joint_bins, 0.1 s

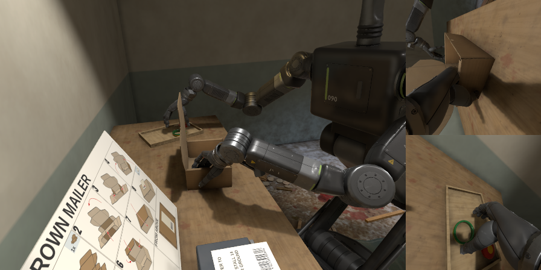R joints 18 49 19 92 36 -82 14, 464 -583 860, 0 1 -100, 89 -47 0, 89, tips 15 -6 125, 21 99 126, 4 99 126, -13 99 122, -28 99 105. L joints 54 4 -48 75 62 -66 -90, 554 -107 828, 58 -24 -78, 49 86 10, 3, tips 19 -43 123, 20 -62 124, 4 -60 125, -12 -57 121, -27 -59 109. Torso joints 250. Base. Camera 809 522 1277, -36 -85 -39, -91 42 -6

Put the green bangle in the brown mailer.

129 124 125 127 115 126 143 238 128 128 128 128 128 128 128 128 128 128 128 128 128 128 128 128 128 128 128 128 128 128 0 128 128 128 128 128 128 128 128 128 128 128 128 128 128 128 128 128 128 128
